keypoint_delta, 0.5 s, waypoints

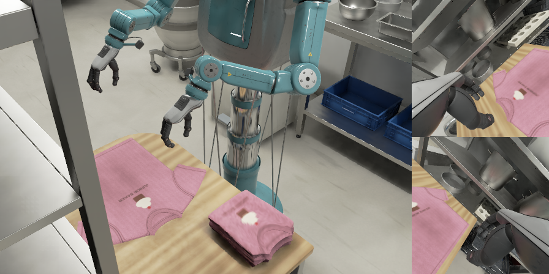R -339 765 1248, 0 100 0, -74 0 -67, 45, tips 15 17 124, 21 77 125, 4 77 125. L -80 765 962, 0 100 0, 74 0 67, 45, tips 15 -17 124, 21 -77 126, 4 -77 125. Base. Camera 1848, 0 62 78, 100 0 0

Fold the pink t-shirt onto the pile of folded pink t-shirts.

R499626500504501503498501497t500500500i500500500m500500500 L500626500502499503496499497t500500500i500500500m500500500
